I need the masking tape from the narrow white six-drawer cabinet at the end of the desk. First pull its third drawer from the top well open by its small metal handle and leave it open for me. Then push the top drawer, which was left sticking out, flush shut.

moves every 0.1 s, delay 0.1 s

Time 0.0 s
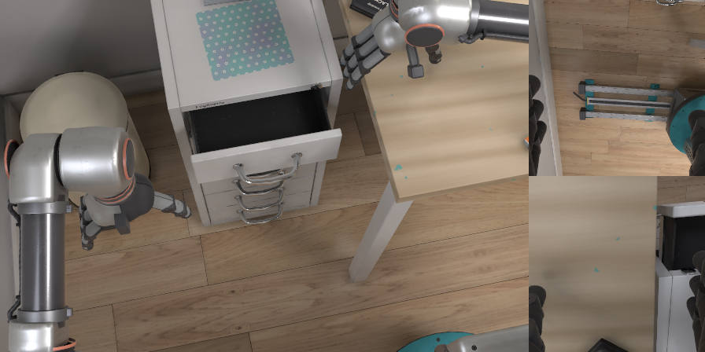C568 R552739400500600500402500482126t500425645i523574647m500574647r477574647e632692372 L450738333500600500598500518126t500576645i523426647m500426647r477426647e443707255

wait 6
Le499501500
hold
Le499501500
Le499501500
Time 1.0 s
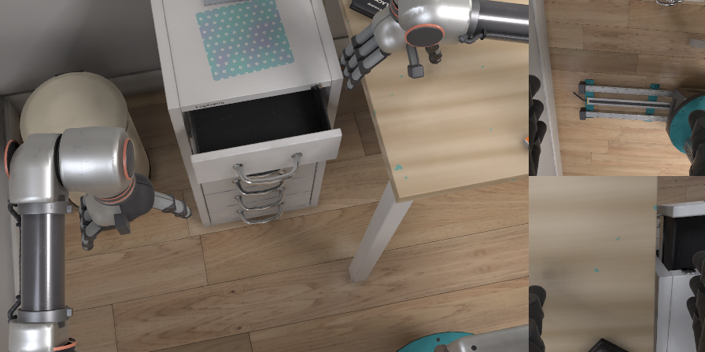C568 R552739400500600500402500482126t500425645i523574647m500574647r477574647e632692372 L450738333500600500598500518126t500576645i523426647m500426647r477426647e443707255

Le499501500
Le499501500
Le499501500
Le499500500
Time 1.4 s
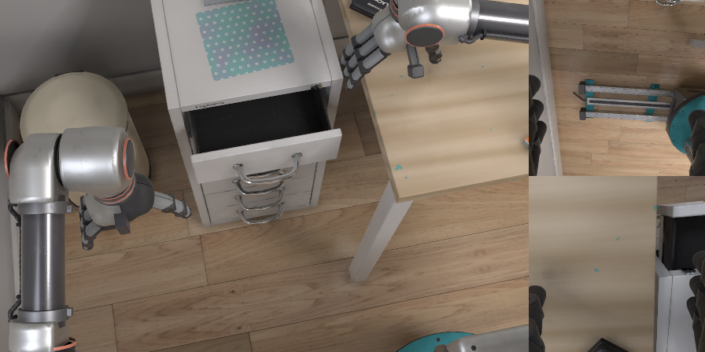C568 R552739400500600500402500482126t500425645i523574647m500574647r477574647e632692372 L450738333500600500598500518126t500576645i523426647m500426647r477426647e443708255

Le499500500
L501502498t500495500i500505500m500505500r500505500e500502497
L502507494502500499500t500490500i500510500m500510500r500510500e501506490
Re500499500 L505514487504499497500t500488500i500512500m500512500r500512500e503500475
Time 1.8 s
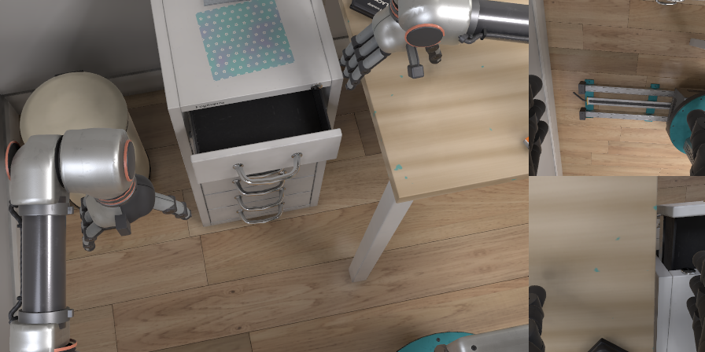C568 R552739400500600500402500482126t500425645i523574647m500574647r477574647e632692372 L451739332500600500598500518126t500573645i523429647m500429647r477429647e443708254

L508525478506499495500t500490500i500511500m500511500r500511500
L512537467509498494500t500492500i500511500m500511500r500511500
L515545456513497493500t500494500i500511500m500511500r500511500
L517548449515496493500t500494500i500511500m500511500r500511500
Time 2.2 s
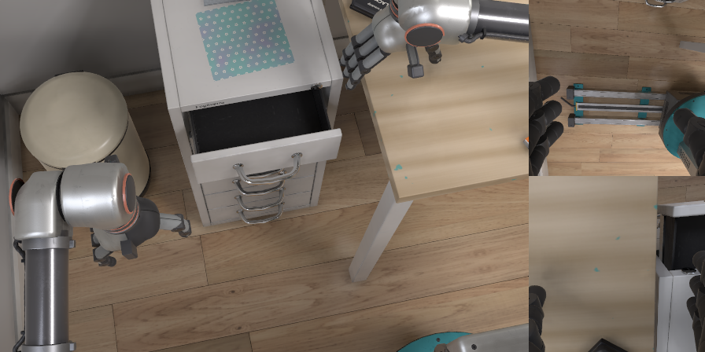C568 R552739400500600500402500482126t500425645i523574647m500574647r477574647e633692372 L453746328506600506598493519102t500562646i523442647m500442647r477442647e444710244

L517546452515494492500t500493500i500511500m500511500r500511500e537470417
L514540463514493491500t500492499i500511500m500511500r500511500e534491439
L511540470514492491500t500491499i500511500m500511500r500511500e533503449
L511539473513490491500t500491500i500512500m500512500r500512500e531508456
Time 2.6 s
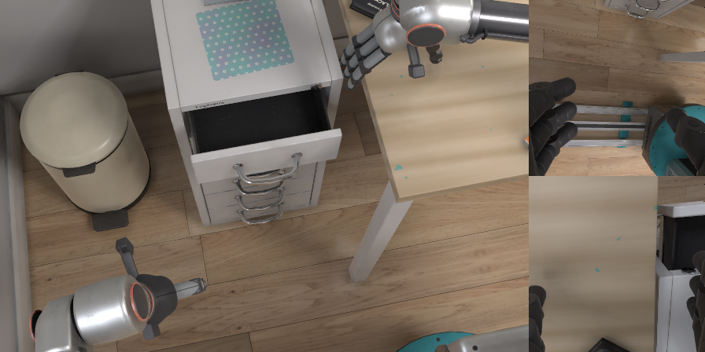C568 R552739400500600500402500482126t500425645i523574647m500574647r477574647e633692372 L460768308516594529594476524078t500553645i523457647m500457647r477457647e458700212

L511534477512489491500t500490500i500506500m500506500r500506500e527514466
L509530483511488491500t500490500i500505500m500505500r500505500
L508527489511487492500t500490500i500504500m500504500r500504500
L508523495510487492500t500489500
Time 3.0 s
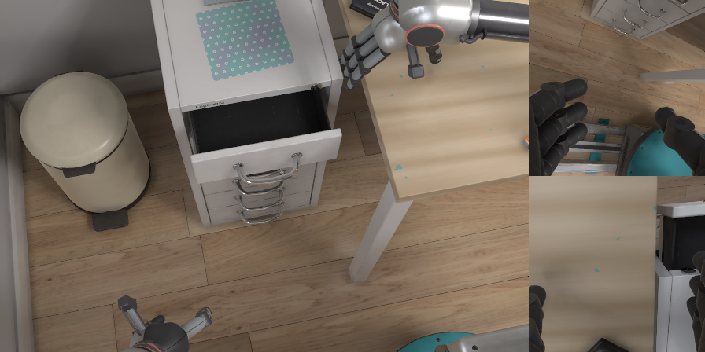C568 R552739400500600500402500482126t500425645i523574647m500574647r477574647e633692372 L465782300521585549585459534059t500543645i523466647m500466647r477466647e470705196

L507519500508486492500t500495499i500504499m500504499r500504499
L507517505507486492500t500499500i500501500m500501500r500501500
L508515510507486492500t500496500
L508514514507485492500t500489498i500505499m500505499r500505499
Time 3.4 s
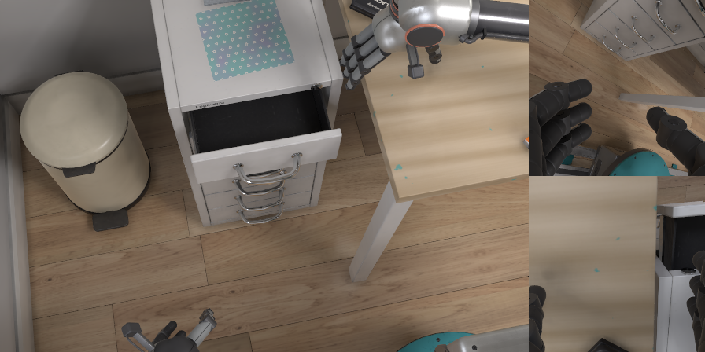C568 R552739400500600500402500482126t500425645i523574647m500574647r477574647e633692372 L468791301519575564570445545050t500537645i523469647m500469647r477469647e476713190

L509513518506485493500t500499500i500500499m500500499r500500499e497516504
L510512522506485493500t500499500i500499500m500499500r500499500e491514510
L512512526506485492500e481506518
L513512530505485492500t500501500e464491534
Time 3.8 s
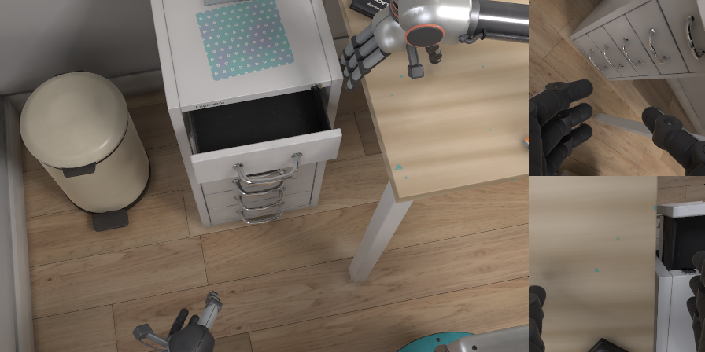C568 R552739400500600500402500482126t500425645i523574647m500574647r477574647e632692372 L471796309512567573554434552044t500532645i523470646m500470646r477470646e475721192

L514512533505485492500e447474558
L518513536506485491500e442475581
L521516538506485491500e450491592
L522518540505485492500e462509593
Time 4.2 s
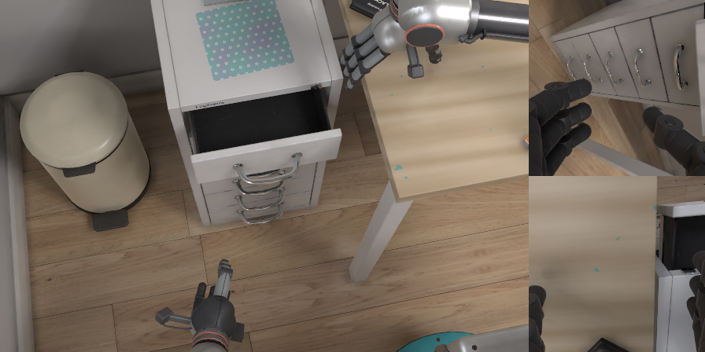C568 R552738400500600500402500482126t500425645i523574647m500574647r477574647e632692372 L478801324503560580532424556046t500533645i523469647m500469647r477469647e454714216

L523519541505485492500
L526521541505486493500e490535581
L526521541505488493500e501542569
L528522539505489493500e508546555
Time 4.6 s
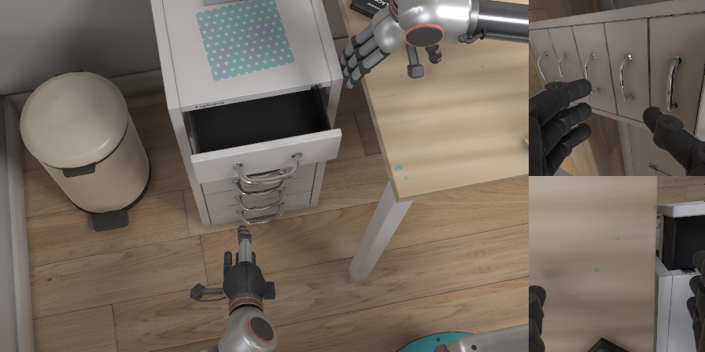C568 R552739400500600500402500482126t500425645i523574647m500574647r477574647e632692372 L489810344491553585508416553046t500533645i523469647m500469647r477469647e443722255

L526520537505489494500e514545548
L523519531504491495500
L517514522503494497500
L510508513502497498500
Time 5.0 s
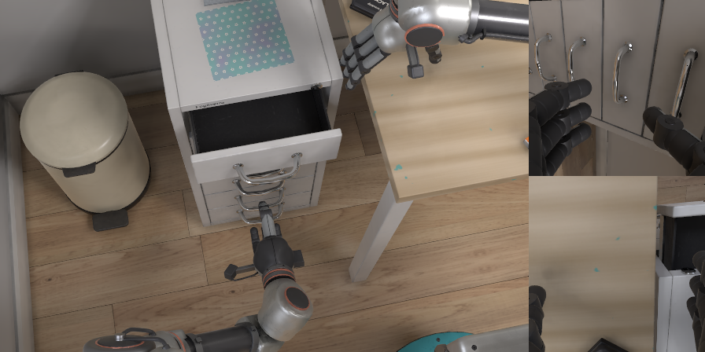C568 R552739400500600500402500482126t500425645i523574647m500574647r477574647e632692372 L499818358484548586494412548046t500533645i523469647m500469647r477469647e448741277

hold
L500500502
hold
L500500500
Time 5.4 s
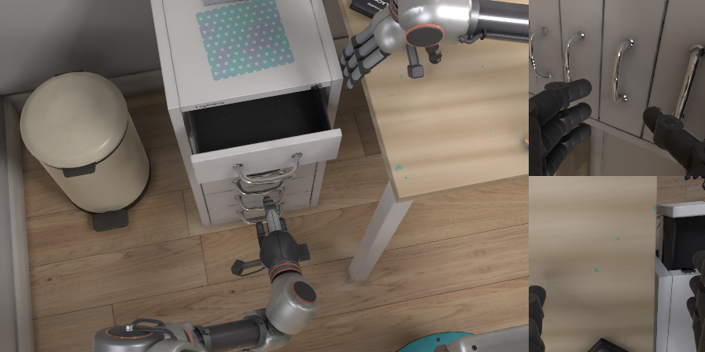C568 R552739400500600500402500482126t500425645i523574647m500574647r477574647e632692372 L502820361483547587491412546046t500533645i523469647m500469647r477469647e450745281

L500501501t500496500i500504500m500504500r500504500
L499503505t500495500i500505500m500505500r500505500
L499506511i500505500m500505500r500505500
L499510519t500495500i500505500m500505500r500505500
L498515527t500498500i500501500m500501500r500501500
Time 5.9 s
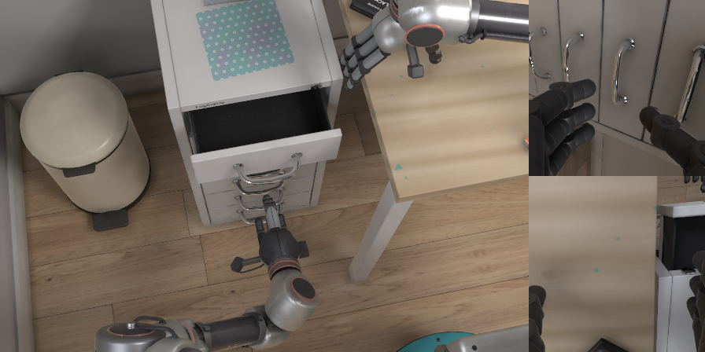C568 R552739400500600500402500482126t500425645i523574647m500574647r477574647e632692372 L501821364483547587491412546039t500529645i523473647m500473647r477473647e451746282

L497519533t500489498i500505499m500505499r500505499
L496520535t500499500i500501500m500501500r500501500e512509524
L495518533t500492498i500505499m500505499r500505499
L496515528t500501501i500500501m500500501r500500501
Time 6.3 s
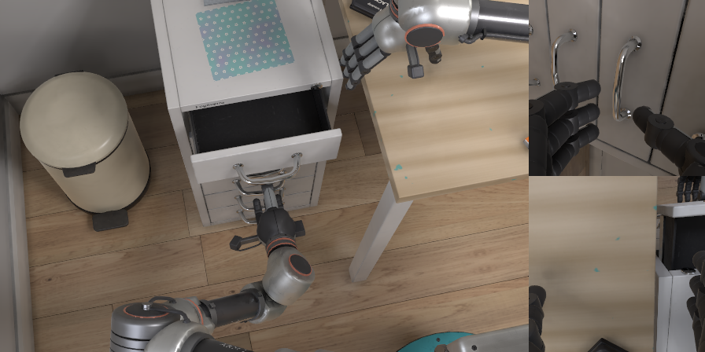C568 R552739400500600500402500482126t500425645i523574647m500574647r477574647e632692372 L500829378483546587491411545028t500523644i523477646m500477646r477477646e455750291

L496511521t500497501i500504501m500504501r500504501
L497508515t500498501i500504500m500504500r500504500
L498506511t500496501i500505500m500505500r500505500
L499504507t500495500i500506500m500506500r500506500
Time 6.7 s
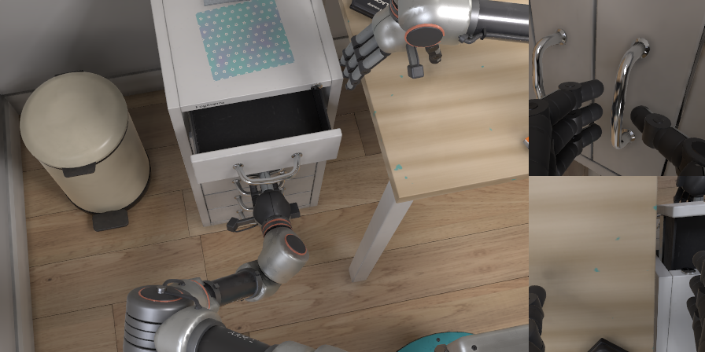C568 R552739400500600500402500482126t500425645i523574647m500574647r477574647e632692372 L498835388483547587491411546023t500521645i523480647m500480647r477480647e459753297

L499502503t500495500i500505500m500505500r500505500
Lt500495500i500505500m500505500r500505500
L500500500t500495500i500505500m500505500r500506500
Lt500495500i500505500m500505500r500505500
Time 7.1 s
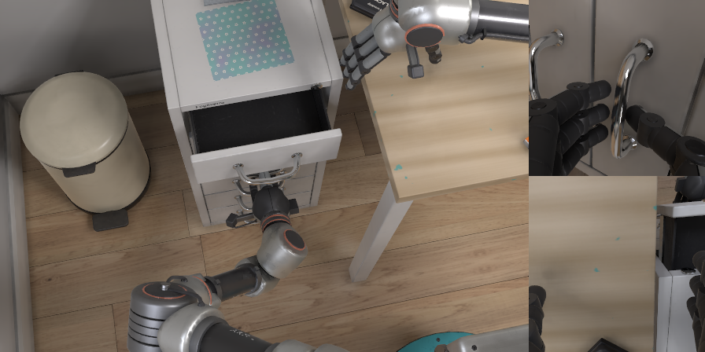C568 R552739400500600500402500482126t500425645i523574647m500574647r477574647e632692372 L498836390483547587491412546012t500516645i523486647m500486647r477486647e460754298

Lt500495500i500506500m500506500r500506500
Lt500495500i500506500m500506500r500506500
L501500499t500498499i500502499m500502499r500502499
L501500495t500487493i500506496m500506496r500506496
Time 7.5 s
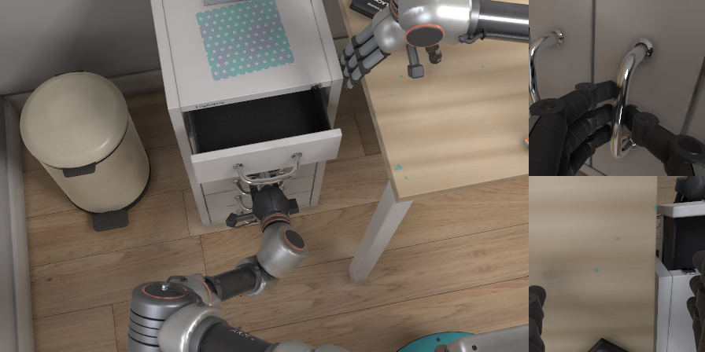C568 R552739400500600500402500482126t500425645i523574647m500574647r477574647e632692372 L498836390483547587491412546002t500512645i523492647m500493647r477492647e460754298

L502500490t500476486i500512494m500511494r500512494
L504500481t500470481i500515492m500514493r500515492
L506500470
L509500458i500515492m500514493r500515492e492498484
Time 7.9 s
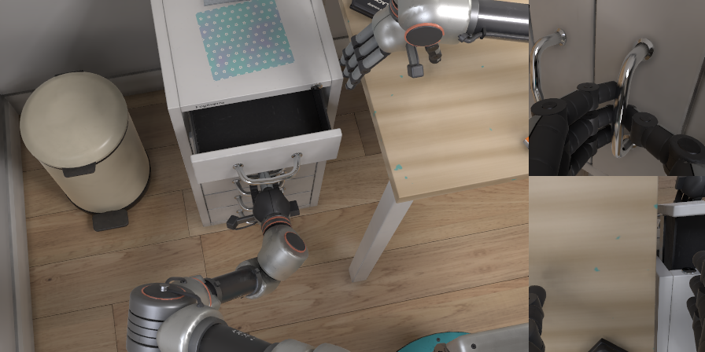C568 R552739400500600500402500482126t500425645i523574647m500574647r477574647e633692372 L498836388483546587491411546000t500510645i523494646m500495646r477494646e460754297

L509500453
L508499454t500480487i500508497m500516492r500509496
L509499453r500506498
L509499452m500520491
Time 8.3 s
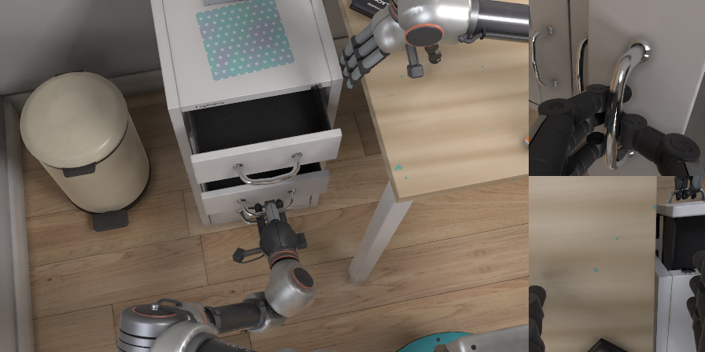C568 R552739400500600500402500482126t500425645i523574647m500574647r477574647e632692372 L502836369483547587491412546000t500499639i523503642m500490647r477502642e456754288

L509499451e495501482
L510499451m500521491r500507497e497502484
L510499452e498503483
L510499452i500506497e499504483
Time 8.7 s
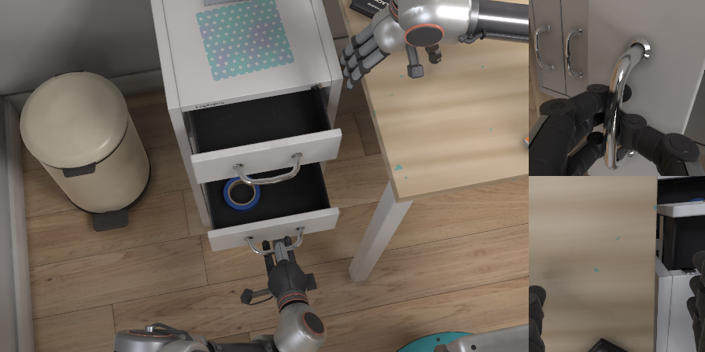C568 R552739400500600500402500482126t500425645i523574647m500574647r477574647e632692372 L506836348483547587491412546000t500499639i523502642m500489647r477502643e455755280

L510499453e500506481
L509499456r500507496e500507476
L508499461t500489494i500504499m500514495r500504498e500506478
L507499468t500498499i500501500m500503499r500501500
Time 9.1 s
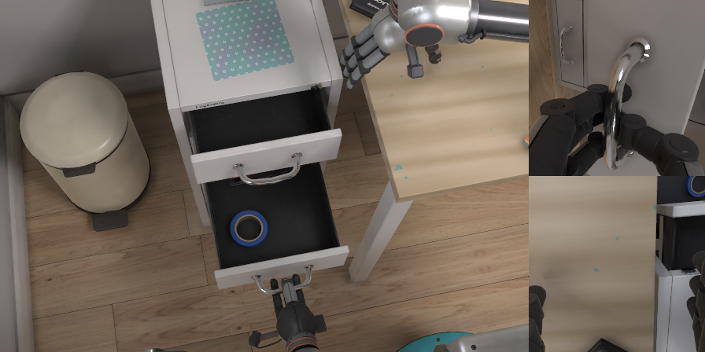C568 R552739400500600500402500482126t500425645i523574647m500574647r477574647e632692372 L510836328483547587491412546000t500498639i523503642m500489648r477503643e455757271

L505499476t500501500i500499500m500499500r500499500
L504499484t500501499i500499499r500499499
L503500490t500502499i500498499m500499499r500498499
Lt500502499i500498499m500499499r500498499
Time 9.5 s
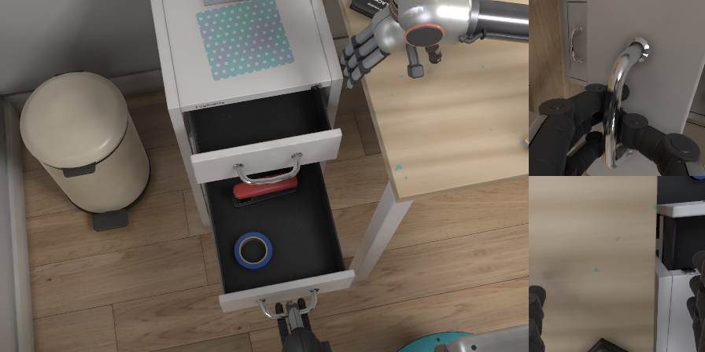C568 R552739400500600500402500482126t500425645i523574647m500574647r477574647e633692372 L512836317483547587491411546000t500500640i523500643m500487648r477500644e455759267

Lt500510502i500489501m500495499r500488501
Lt500519504i500482502m500490499r500482502
Lt500524505i500476503m500486500r500476503
Lt500520503i500481502r500482502
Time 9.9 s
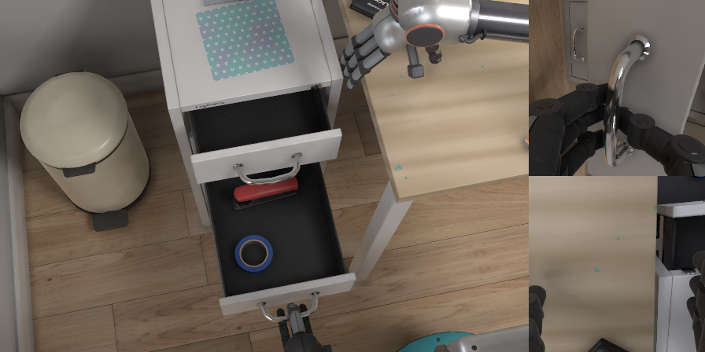C568 R552739400500600500402500482126t500425645i523574647m500574647r477574647e632692372 L512836316483547587491412546009t500508641i523491644m500482647r477490644e455759266

Lt500513502m500494500
Lt500508501i500495501
Lt500508502
L500498499t500509502
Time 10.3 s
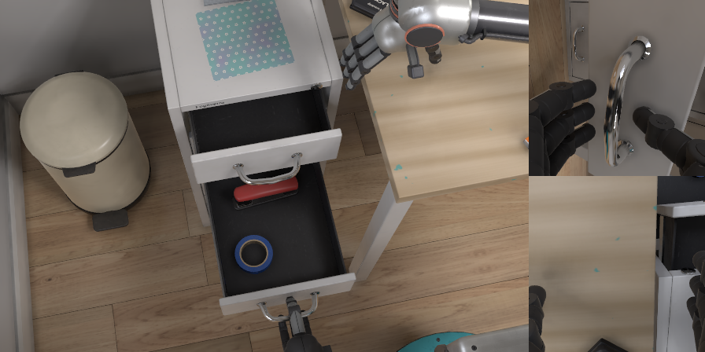C568 R552739400500600500402500482126t500425645i523574647m500574647r477574647e632692372 L512836316483547587491412546034t500524644i523473646m500472647r477473646e455759266

L501496495t500509501
L502491486t500509501
L504486476t500503501
L505479474501500500500t500499500e497495481
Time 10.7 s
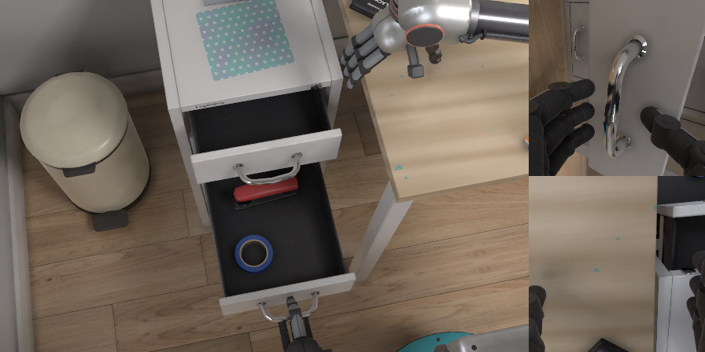C568 R552739400500600500402500482126t500425645i523574647m500574647r477574647e632692372 L513834313483547587491412546042t500532645i523472647m500472647r477472646e455759265

L504472478504500501500t500497500
L503464488507500502500
L501456499510500502500
L499452507512500502500e492484488
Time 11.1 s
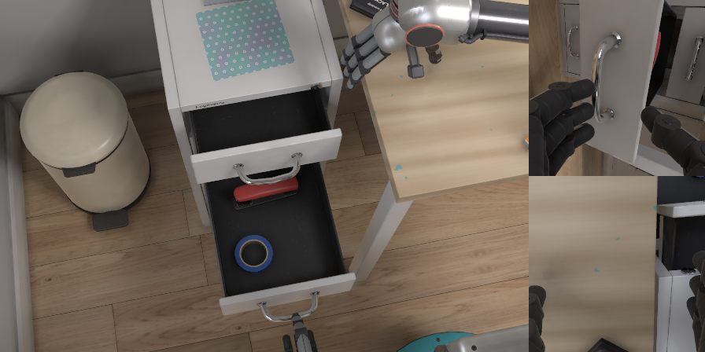C568 R552739400500600500402500482126t500425645i523574647m500574647r477574647e632692372 L515822304482542589492409542042t500531645i523472647m500472647r477472646e453756258

L497451511513500502500
L496454518513500502500
L495458527512500502500
L494464535510500502500
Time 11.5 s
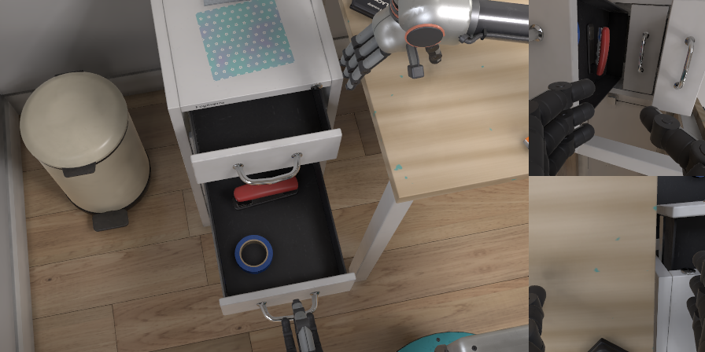C568 R552739400500600500402500482126t500425645i523574647m500574647r477574647e632692372 L514800309481526595495403525041t500530645i523472647m500472647r477472646e450749254

L492472541509500502500
L491479546508501502500
L491485548506501501500
L491488548505500501500e498496517
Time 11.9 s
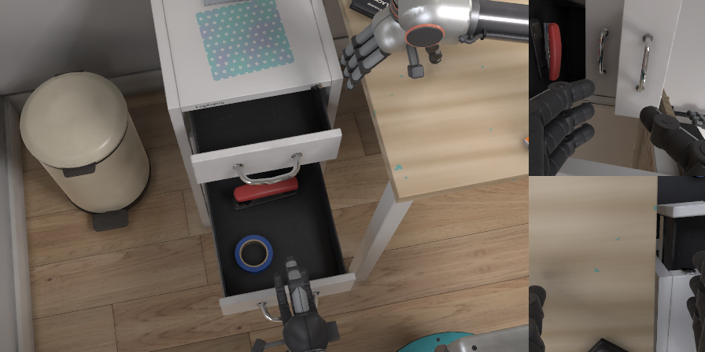C568 R552739400500600500402500482126t500425645i523574647m500574647r477574647e632692372 L510787326481512597498401512041t500530645i523472647m500472647r477472646e448743257

L490489548505500501500
L491491547504500501500
L492494545502500500500
L492497542501500500500
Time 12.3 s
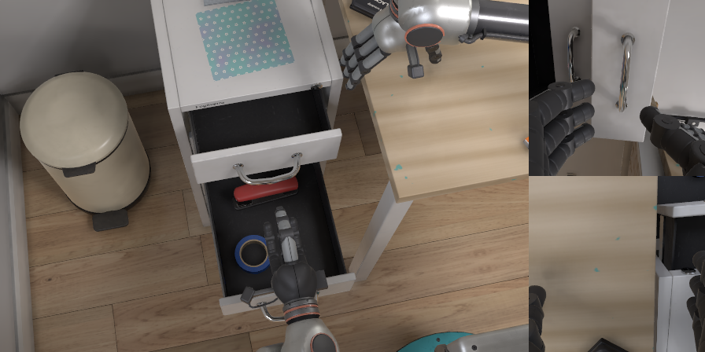C568 R552739400500600500402500482126t500425645i523574647m500574647r477574647e632692372 L506782348481505598499400505041t500530645i523472647m500472647r477472646e447742264

L492499538
L494500530500500500500
L496500520
L498500511
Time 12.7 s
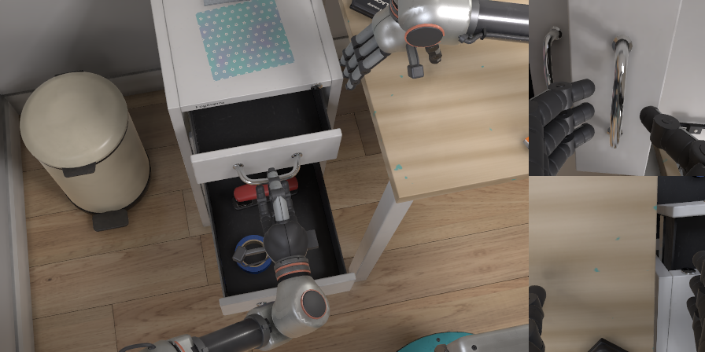C568 R552739400500600500402500482126t500425645i523574647m500574647r477574647e632692372 L503781364481503598500400503041t500530645i523472647m500472647r477472646e448744270

hold
L500500501
Le500498503
hold
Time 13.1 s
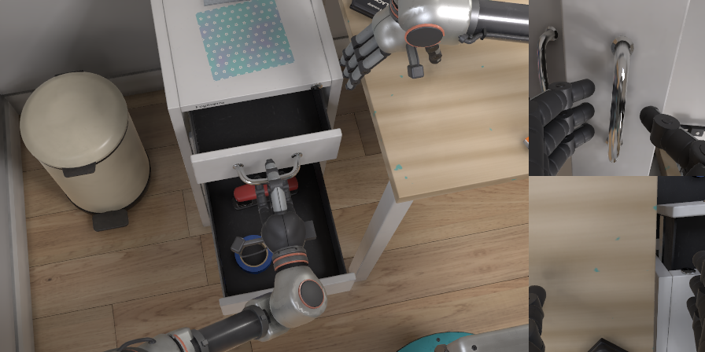C568 R552739400500600500402500482126t500425645i523574647m500574647r477574647e632692372 L502781367481504598499400503041t500530645i523472647m500472647r477472646e448744271

hold
hold
L499500504
L499500508
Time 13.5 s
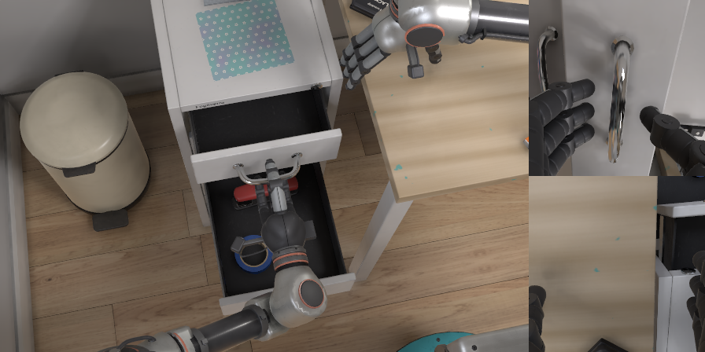C568 R552739400500600500402500482126t500425645i523574647m500574647r477574647e632692372 L502781367481504598499400504041t500530645i523472647m500472647r477472646e448743272

L498500514
L496500519
L495501524
L494501529
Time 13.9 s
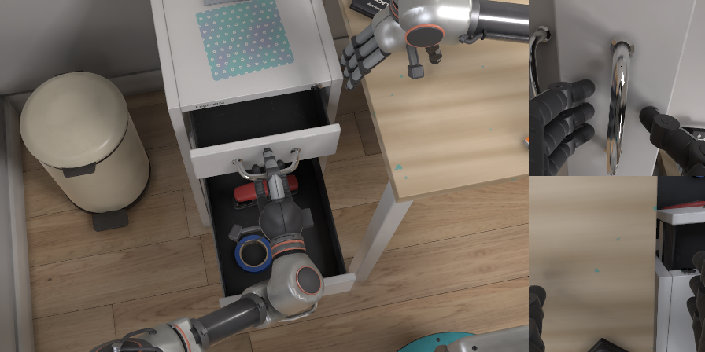C568 R552738400500600500402500482126t500425645i523574647m500574647r477574647e632692372 L501781374481503598500400503041t500530645i523472647m500472647r477472646e449744274

L494500531
L494500530t500499500
L494500527e503500515
L495501524
